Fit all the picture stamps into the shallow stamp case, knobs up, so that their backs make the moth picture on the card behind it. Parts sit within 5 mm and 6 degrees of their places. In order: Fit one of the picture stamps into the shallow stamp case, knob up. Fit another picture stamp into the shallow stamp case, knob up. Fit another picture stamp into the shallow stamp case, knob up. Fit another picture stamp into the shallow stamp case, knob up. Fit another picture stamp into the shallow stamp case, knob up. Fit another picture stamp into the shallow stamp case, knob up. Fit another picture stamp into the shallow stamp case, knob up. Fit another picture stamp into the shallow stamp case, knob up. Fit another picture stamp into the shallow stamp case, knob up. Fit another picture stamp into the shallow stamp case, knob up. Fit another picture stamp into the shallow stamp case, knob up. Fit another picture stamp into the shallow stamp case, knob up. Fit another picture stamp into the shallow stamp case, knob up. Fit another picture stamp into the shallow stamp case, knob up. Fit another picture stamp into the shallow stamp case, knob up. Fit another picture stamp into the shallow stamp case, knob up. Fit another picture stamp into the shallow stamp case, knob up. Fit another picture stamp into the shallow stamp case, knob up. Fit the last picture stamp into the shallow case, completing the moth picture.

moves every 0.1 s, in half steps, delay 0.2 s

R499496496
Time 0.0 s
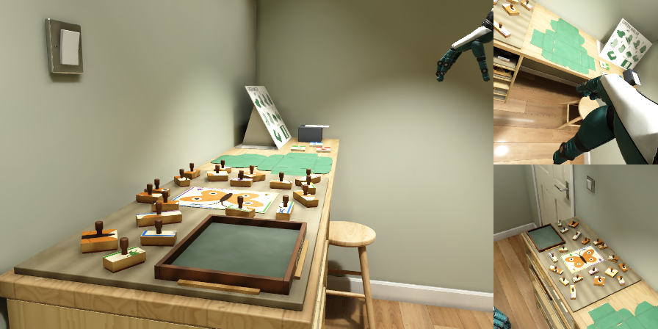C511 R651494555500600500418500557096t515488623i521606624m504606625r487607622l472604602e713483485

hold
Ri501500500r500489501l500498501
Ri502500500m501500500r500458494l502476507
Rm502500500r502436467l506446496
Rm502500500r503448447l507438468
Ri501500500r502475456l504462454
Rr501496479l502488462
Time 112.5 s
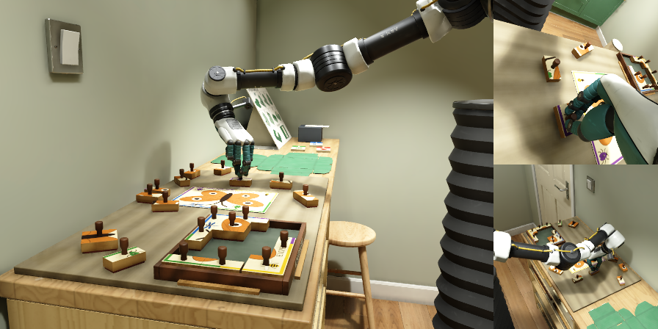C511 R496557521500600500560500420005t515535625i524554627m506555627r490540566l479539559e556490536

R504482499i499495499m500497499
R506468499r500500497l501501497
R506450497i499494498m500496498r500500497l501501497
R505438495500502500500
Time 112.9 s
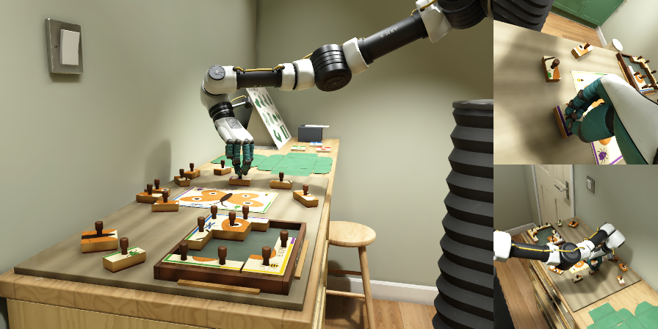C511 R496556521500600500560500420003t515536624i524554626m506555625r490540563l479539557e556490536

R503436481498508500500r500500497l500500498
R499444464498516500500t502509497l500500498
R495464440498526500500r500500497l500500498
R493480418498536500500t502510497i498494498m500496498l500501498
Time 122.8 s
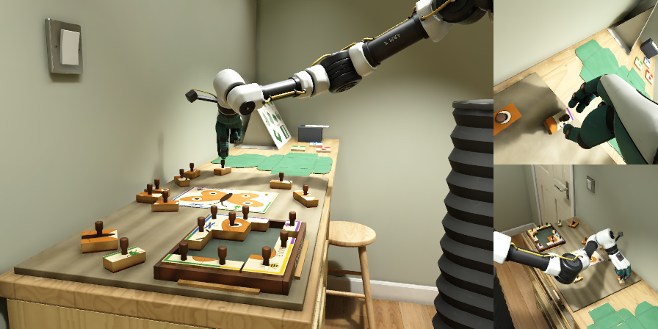C511 R483552557500600500493500600026t515526624i524567625m506568625r490541566l479539559e565492549

hold
hold
hold
hold
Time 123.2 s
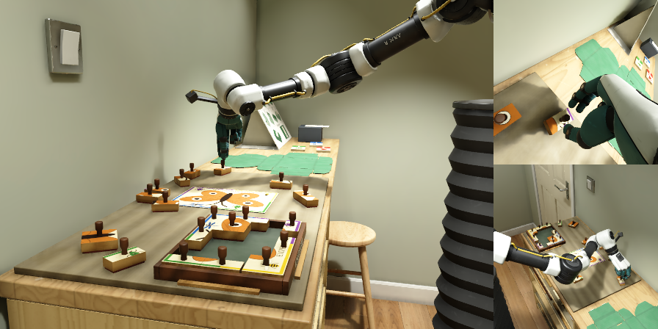C511 R483552557500600500493500600026t515526624i524567625m506568625r490541566l479539559e565492548

hold
R503494495
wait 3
R502508500t500504500i500496500m500496500
R502518500
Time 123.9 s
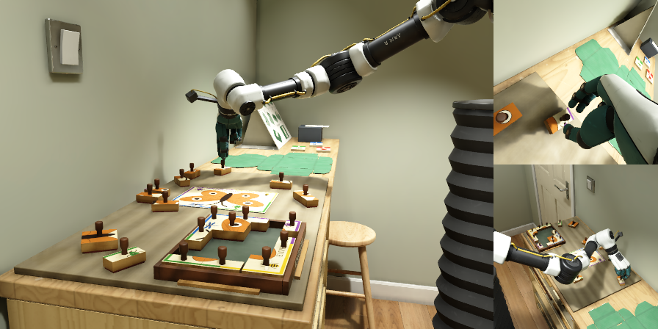C511 R483552557500600500493500600026t515526624i524567625m506568625r490541566l479539559e565492548

R502524500m500496500
R502518498t500503500i500496500m500496500
R504510499t500503500i500496500m500496500
Rm500496500
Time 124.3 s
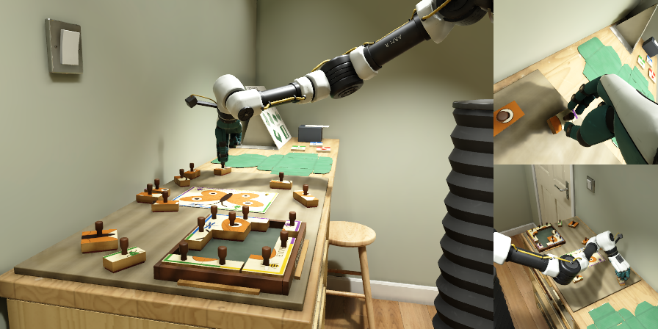C511 R482555557500600500493500600019t515530624i524564625m506564625r490541566l479539559e565495546

Rt500503500i500496500m501496500
Rt500503500i500496500m501496500
Rt500503500i500496500m500496500
Rt500503500i500496500m500495500
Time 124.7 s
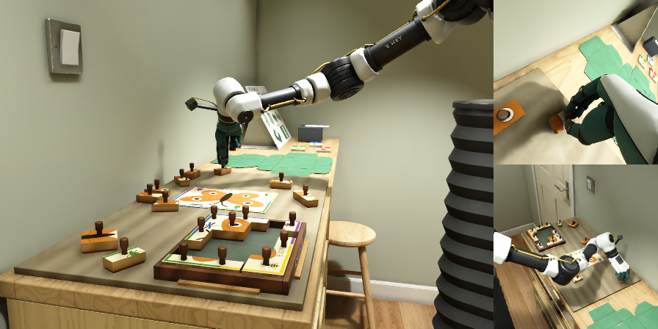C511 R483557557500600500493500600010t515533624i524559625m506559625r490541566l479539559e565497545

Rt500499500i500495500m500495500
R504494497t500501500i500499500m500500499
R504482497t500506498i499499499m499499499r500500499l500500499
R502468500t501512496i499498498m499498498r500500497l500500497
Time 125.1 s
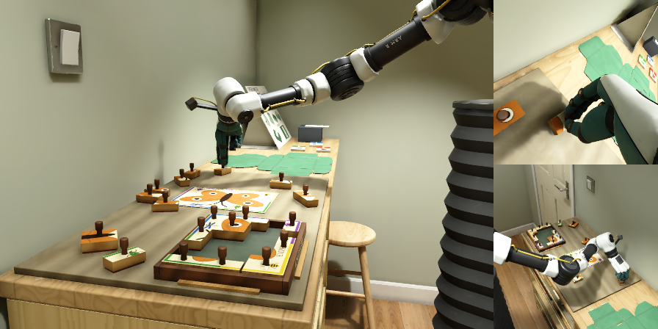C511 R483557557500600500493500600006t515533624i524555626m507554626r490541566l479539559e565496545

R502448498t501512496i499496498m500496498
R503440493t501510497i499495498m500495498r500500497
R498436476t501508498i498494498r500500497l501501498
R492444457500498500500l501501498
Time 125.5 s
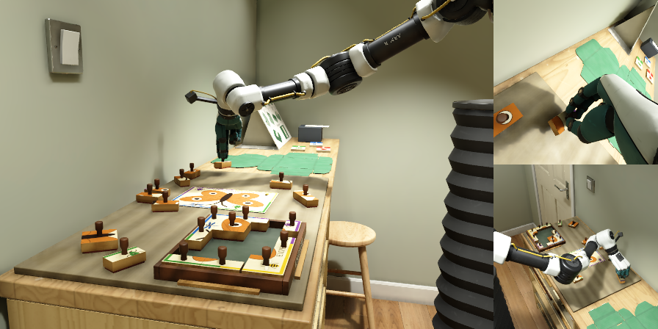C511 R482552557500600500493500600004t515537623i524556625m506555625r490541563l479540557e565493548

R483464428500496500500r500500497l501501498
R478482402500494500500r500500497l500500498
R477496376502492500500
R481496361502492502500r500501497l500500498
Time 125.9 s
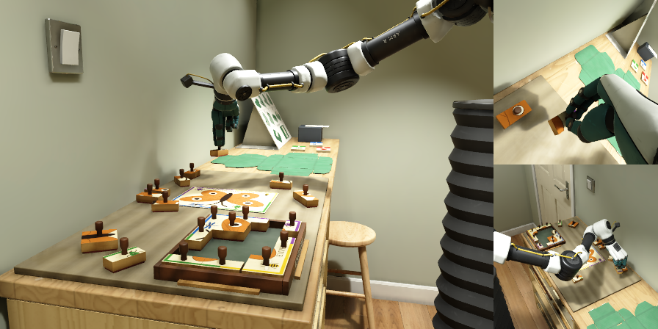C511 R480542547499600500491500600003t515537624i523556625m506554625r490541560l479541554e562491546

R486498356502492502500
R492496359502492502500
R501498362502490502500r499501499l500501499
R509498360503490504500
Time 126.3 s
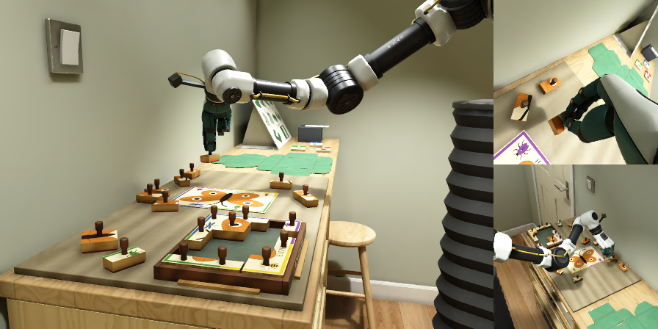C511 R476542521499600501486499599003t515537624i523556625m506554625r491541557l479541552e559503520

R517498361501490504500
R523496362500490502500
R532496364500492502500
R541498367502492502500
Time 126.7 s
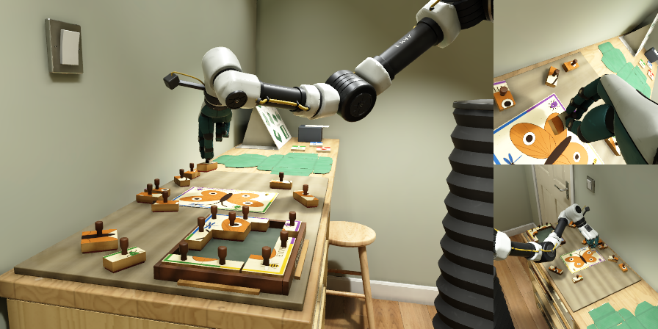C511 R477542497498600502480497598003t515537624i523556625m506554625r490542556l478541551e559507497

R549498369502492500500
R556496372500490500500
R562496375500490500500
R569498378500490500500
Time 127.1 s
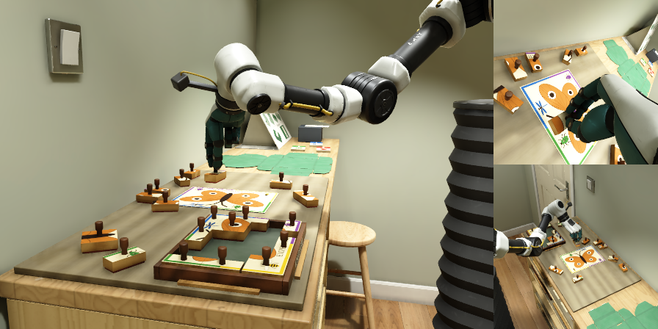C511 R485542467497600504474496596003t515537624i523556625m506554625r490542556l478542551e565507478

R576498382500492500500
R581498388500492500500
R579496400500492500500
R574496413
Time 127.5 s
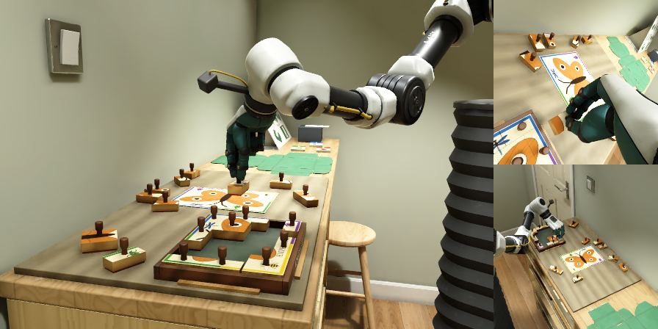C511 R499542443497600504468496595003t515537624i523556625m506554625r490542556l478542551e574507463

R558502437500496500500t500509497r500501499
R541510458500496500500
R523522480
R513532492
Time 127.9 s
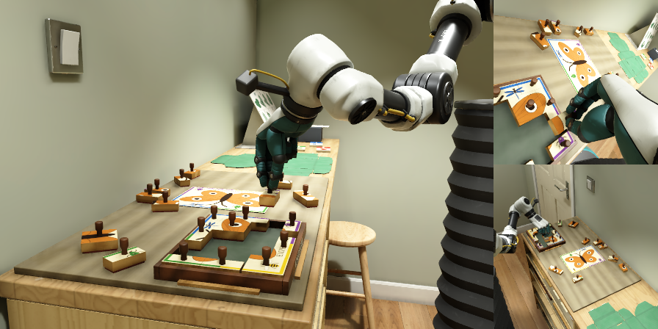C511 R512542428496600504464495593003t515537624i523556625m506554625r490542556l478542551e584507453

R504532499
R504524499498500498500
R502510500
hold
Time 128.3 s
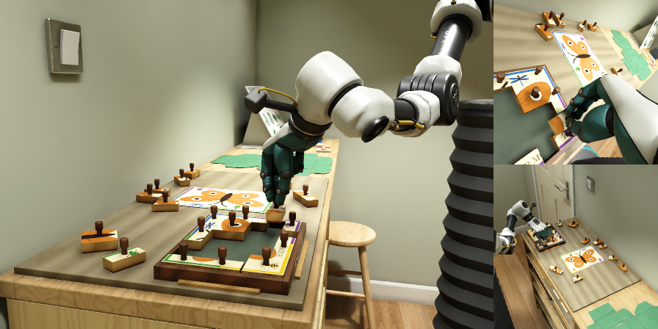C511 R513549426496600504463495593003t515537624i523556625m506554625r490543556l478542551e586507452

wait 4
R502498502
R503498504
hold
hold
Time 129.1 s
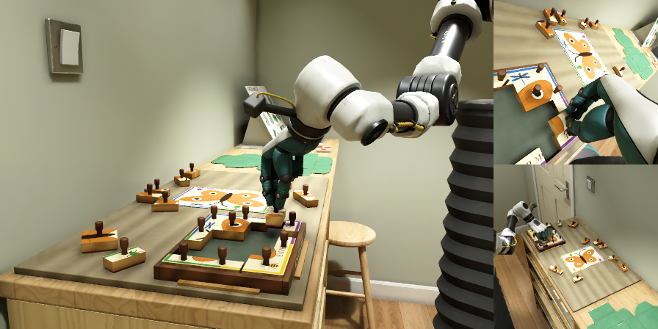C511 R513550426497600503463496593003t515537624i523556625m506554625r490543556l478542551e586507452

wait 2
R502498500500502502500
R502500500500506502500
R502502502
R502502502
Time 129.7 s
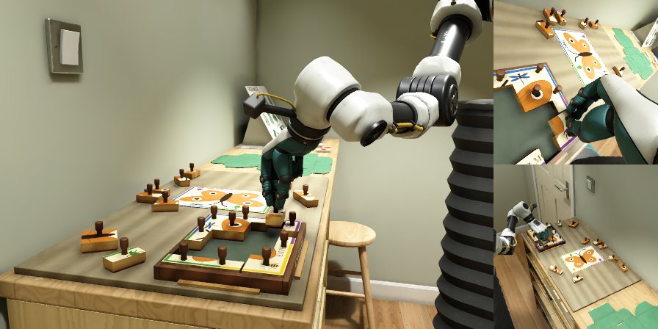C511 R513550426497600503464496593003t515537624i523556625m506554625r490543556l478542551e586508453

R502504502
R504506499
R504508499
R504508499
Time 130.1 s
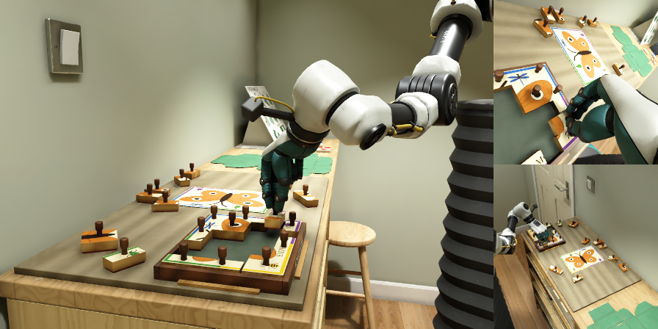C511 R513551426496600503466496594003t515537624i523556625m506554625r490543556l478542551e586507452

R504506501
R507506505
R507506505
R507508503
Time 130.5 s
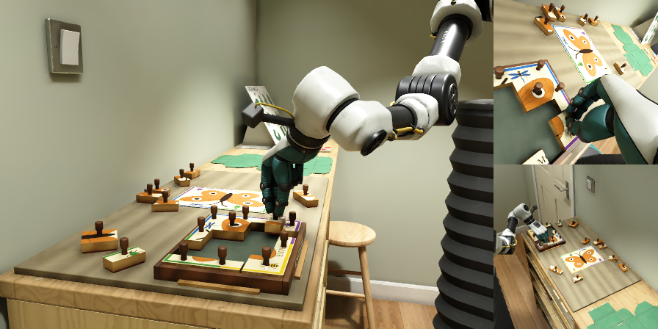C511 R513553426496600503466496594003t515537624i523556625m506554625r490543556l478542551e586508452

R504504499
R504502501
hold
hold
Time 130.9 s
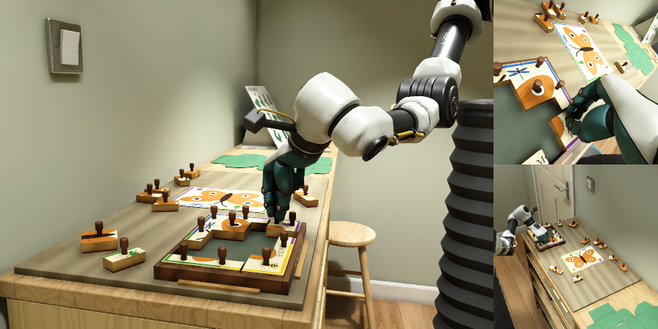C511 R514555427496600503466496594003t515537624i523556625m506554625r490543556l478542551e586509453

Rt500506498i500496499m500498499
Rt500502500i500499500m500499500
Rt500499500i500501500m500501500
Rt500497500i500504500m500504500
Rt500496500i500505500m500506500
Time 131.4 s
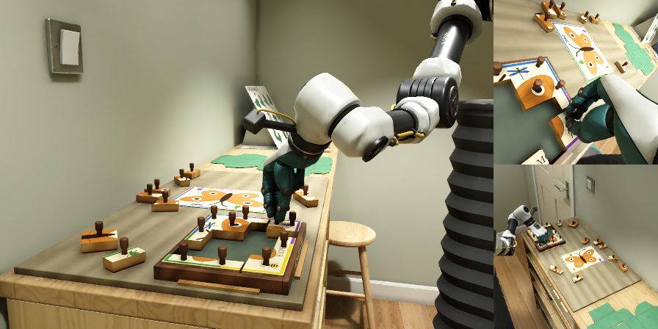C511 R514555427496600503466496594004t515536624i524556625m506554625r490543556l478542551e586509453

R502496500500500500500t500490500i500511500m500512501r500498504l500499502
Rt500492500i500509500r500499504l500498505
Rt500495500i500505500r500498507l500499504
Rt500499500i500501500m500502500
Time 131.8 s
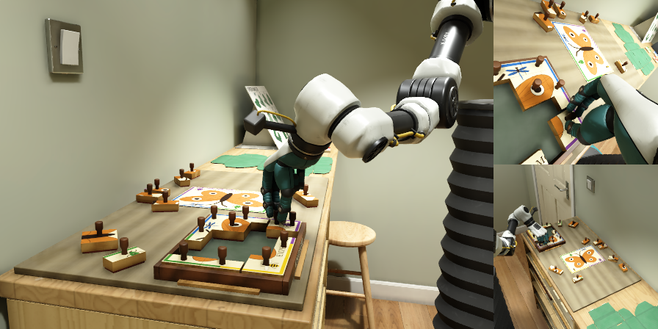C511 R514556427497600503466496594015t515531624i524562625m506561625r490542556l478541552e586509453

Rr500500504l500500502
Rr500500502
R504488499r500500502
R504478499r500500502l501500502
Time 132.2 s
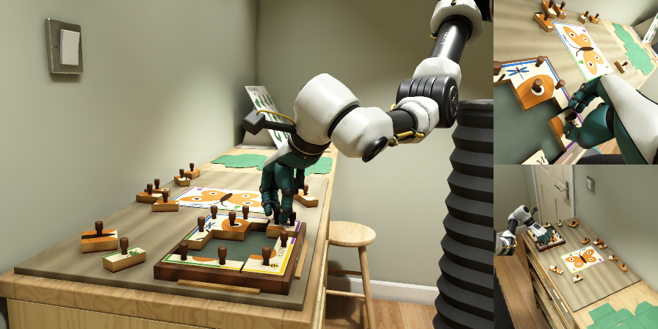C511 R514556427497600503466496594026t515526624i524567625m506567626r490541564l478540556e586509453

R504466501
R503462506500498500500r500500501
R509468517500492500500l500499501
R514480534500484498500
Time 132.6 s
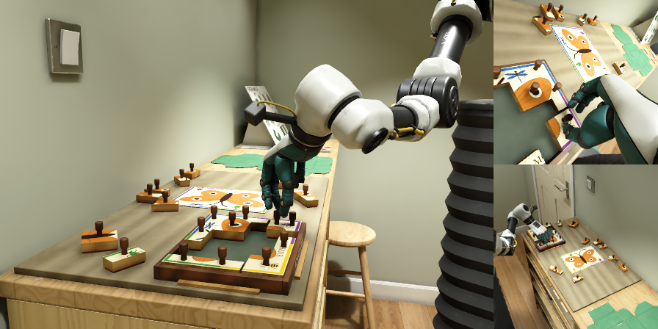C511 R514552427497600503466496594026t515526624i524567625m506567626r490541566l479540559e586509453

R523490557500474498500
R528492576500464498500
R535496591502458498500
R540496598502454498500
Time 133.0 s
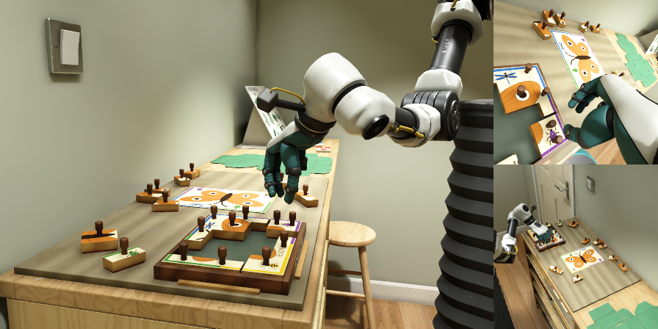C511 R517548435498600502454497589026t515526624i524567625m506567626r490540566l478539559e590515459

R541496600500452498500
R539496603500452498500
R539496603500452498500
R539498601500454498500
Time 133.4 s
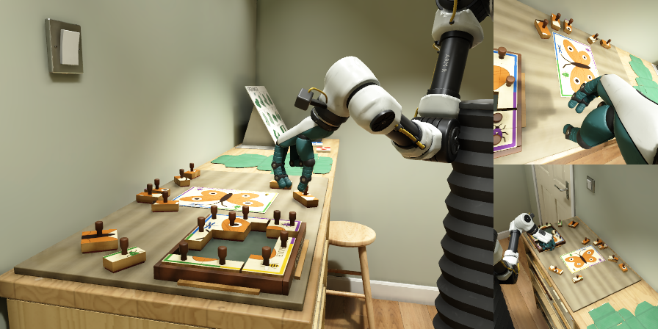C511 R524548454499600501429498570026t515526624i524567625m506567626r490540566l478539559e601529477

R536498595500454500500
R534502587500458500500
R529506568500466498500
R521512549500476498500
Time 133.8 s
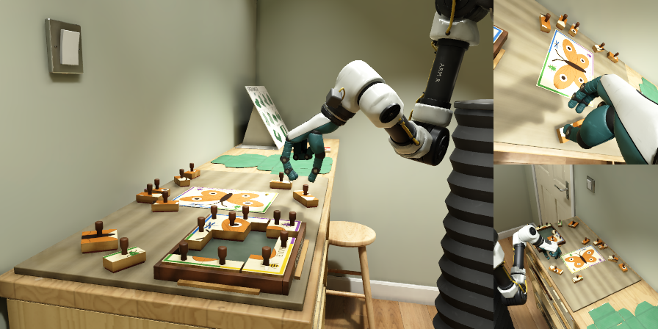C511 R531549474499600501410499544026t515526624i524567625m506567626r490540566l478539559e608535506

R513512528500486498500
R506512511500492500500
R502506500
hold
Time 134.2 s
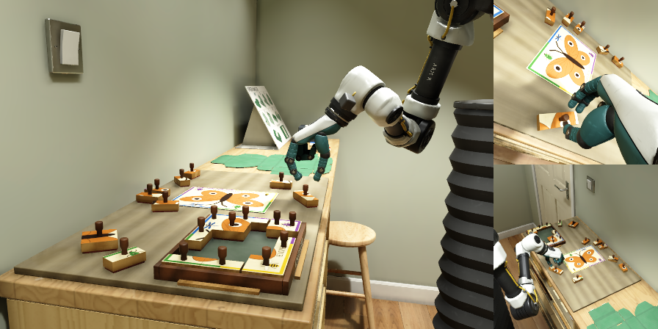C511 R535551483500600500405500530026t515526624i524567625m506567626r490540566l478539559e610530530

hold
hold
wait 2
R499498496
hold
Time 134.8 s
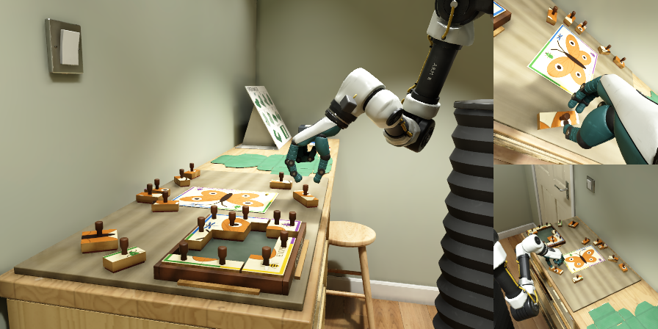C511 R535552483500600500404500529026t515526624i524567625m506567626r490540566l478539559e610530532

hold
hold
R499510496t500504500i500495500m500495500
R499520496
R502526498t500504500i500495500m500495500
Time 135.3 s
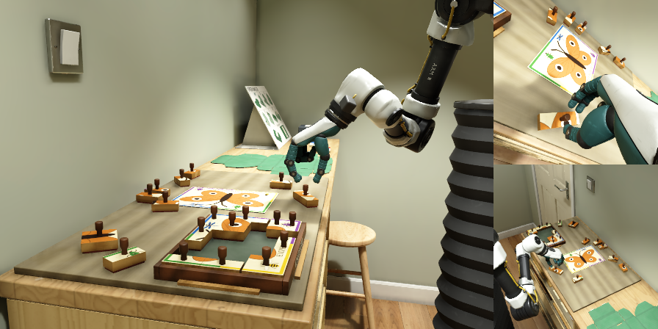C511 R534552483500600500404500529026t515526624i524567625m506567626r490540566l478539559e610530532

R502520498t500504500i500495500m500494500
R502510498i500495500m500495500
Rt500504500i500495500m500494500
Rt500504500i500495500m500494500
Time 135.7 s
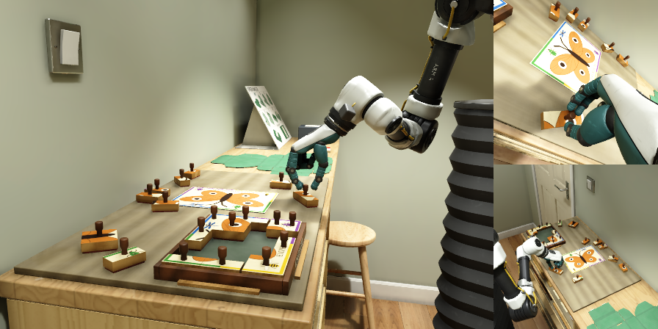C511 R534556483500600500404500529017t515530624i524562625m506562626r490540566l478539559e612530531

Rt500504500i500494500m500494500
Rt500504500i500494500m500495499
Rt500502499i499498499m500498499
Rt501507498i499498498m500497498r500500498l501500499
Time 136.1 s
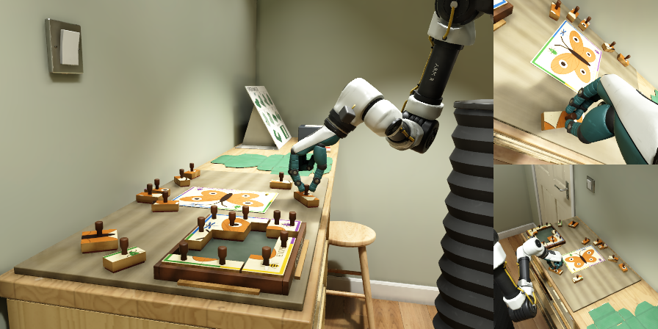C511 R534557483500600500404500529006t515534624i524556626m506554626r490540566l478539559e612531531

Rt501512496i498496497m500495497r500500497l501501497
R500488498
R502472498t501512496i499494498m500494497r500500497l501500497
R500448498r500500497l501500498
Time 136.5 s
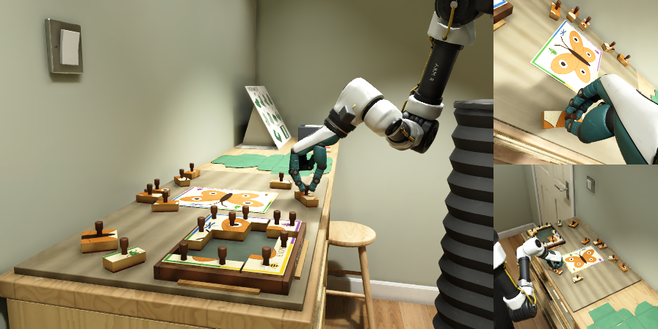C511 R534557483500600500404500529004t515535624i524555625m506553626r490540565l479539558e612531531

R502434498l500500498
R501434496i498494498m499494497r500500497l500500498
R501448496
R502470498r500501497l500501498
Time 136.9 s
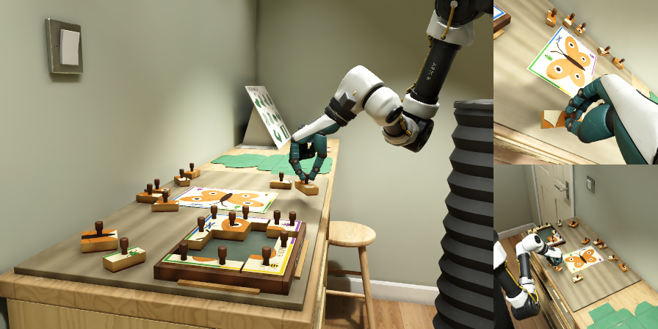C511 R534549483499600500404499529003t516536624i524555625m507553626r490540561l479540555e608530532

R502486498
R502496498
Rr500501498l500501498
hold
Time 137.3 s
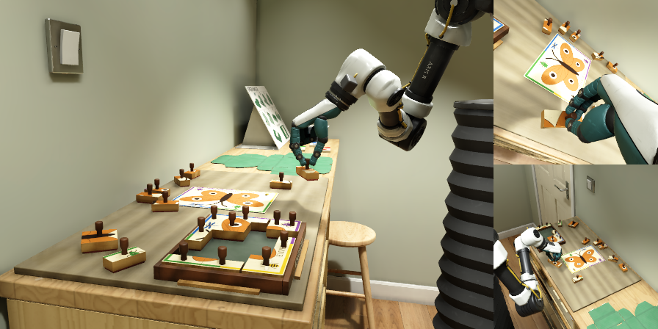C511 R534542483500600500404500529003t516536624i524555626m506553625r490541558l479540553e604529532

B503500500
Rr499501499 B511499500
B523498500
B534497500
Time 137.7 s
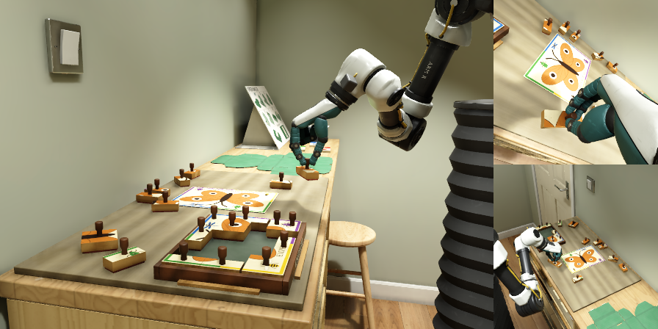C511 R534542483500600500404500529003t516536624i524555626m506553625r490542556l478541551e604529531

B541496500
B544496500
B542496500
B536497500
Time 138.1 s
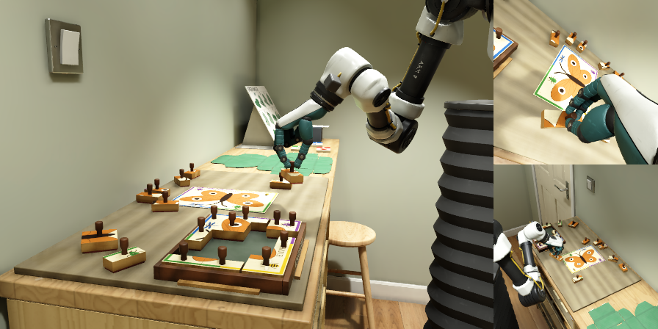C511 R525542474500600500404500529003t516536624i524555626m506553625r490542556l478541551e594529522

B527498500
Rt500510497r500501500 B515499500
hold
hold
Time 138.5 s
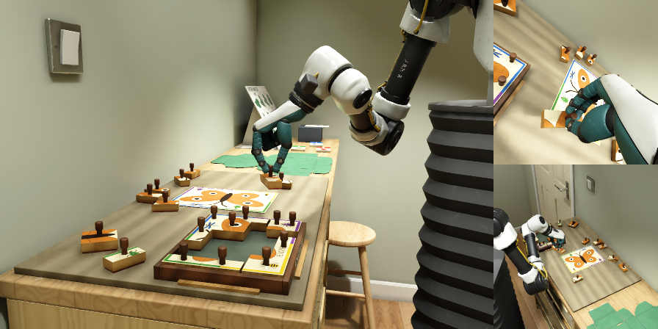C511 R512542463500600501404500529003t516536624i524555626m506553625r490542556l478541551e583529513

hold
hold
hold
hold
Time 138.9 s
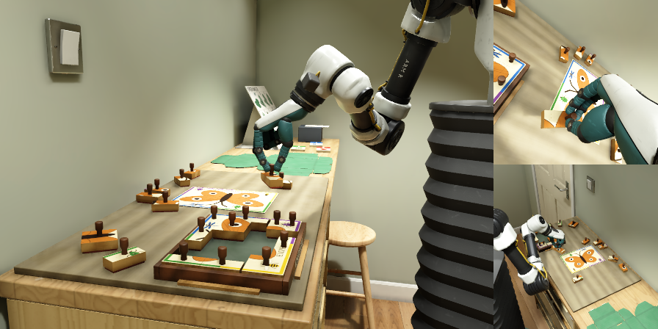C511 R513542464500600500404500529003t515536624i524555625m506553625r490543556l478541551e583529513

R497498486500496500500
R496498476500490500500
R490496457500482500500
R483496440500472500500
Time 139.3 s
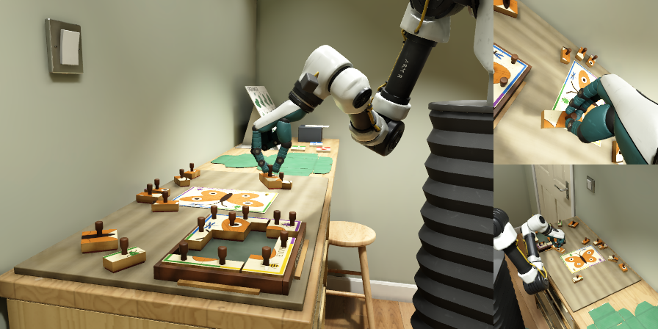C511 R512542463500600500404500528003t515536624i524555625m506553625r490543556l478541551e583529512

R475496417500462500500
R470500404500456500500
R466498394500452500500
R469498396500452500500
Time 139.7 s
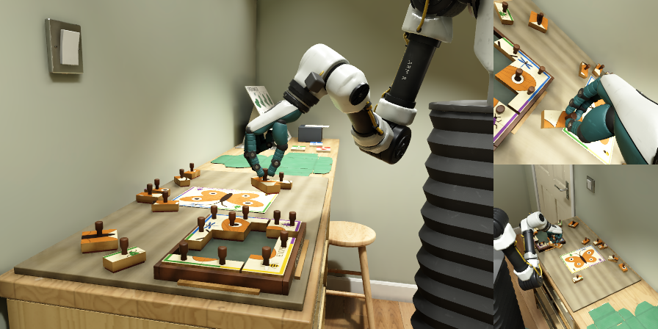C511 R508542450500600500400500507003t515536624i524555625m506553625r490543556l478541551e583532500

R469496396498452500500
R469498396498452500500
R469498396498452500500
R469498396500450502500
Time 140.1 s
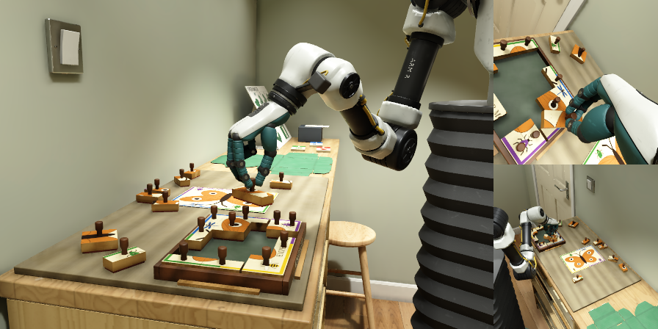C511 R503542432501600501402501479003t515536624i524555625m506553625r490543556l478541551e579533482

R469496396498450500500
R469496400498452500500
R471496406498456500500t499511497m499495498
R477498417498462500500
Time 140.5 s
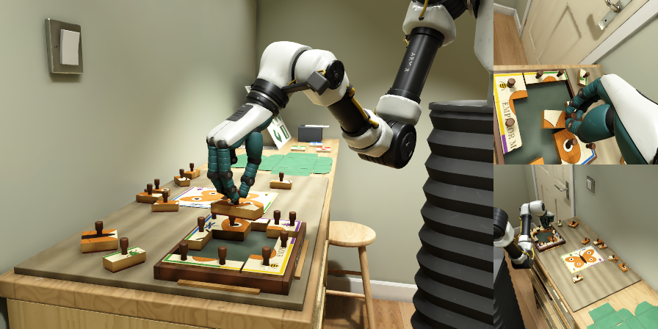C511 R496542409501600501417501445003t515536624i524555625m506553625r490543556l478541551e573529468

R482502436498470500500
R490510457498480500500
R496522480500490502500
R501532494
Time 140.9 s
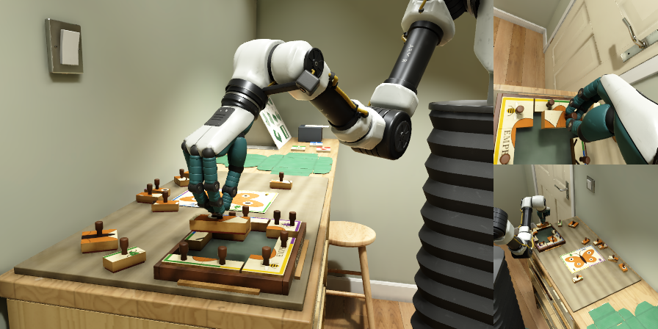C511 R491543394501600500433501426003t515536624i524555625m506554626r490543556l478541551e566523457

R502532500
R502526502
R502514500
hold
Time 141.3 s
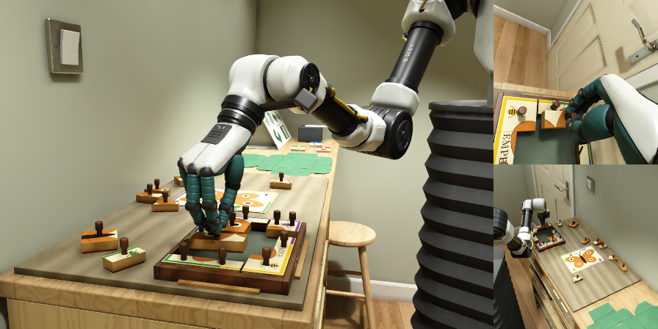C511 R490548392500600501435500424003t515536624i524555625m506554626r490543556l478541551e566523456

hold
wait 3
R505496503
R507496503
hold
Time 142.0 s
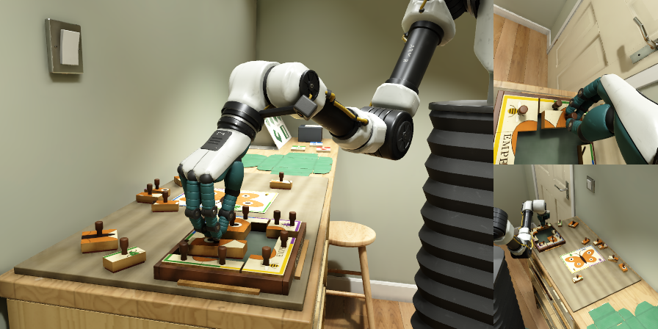C511 R490551392500600500435500424003t515536624i524555625m506554626r490543556l478541551e567523456

R504494501
hold
hold
hold
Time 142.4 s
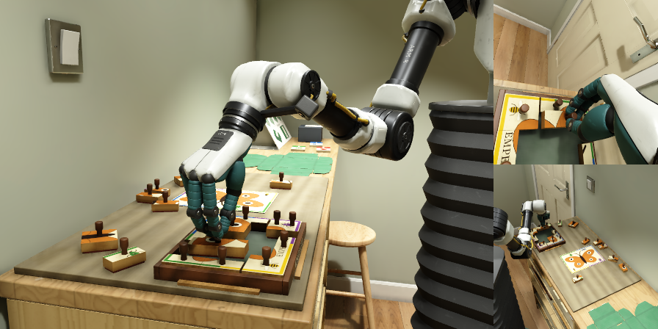C511 R490551392500600500435500424003t515536624i524555625m506554626r490543556l478541551e567524456

R504496501498500500500
R505496503494500503500
R505498503495502505500
R504502501
R504506499
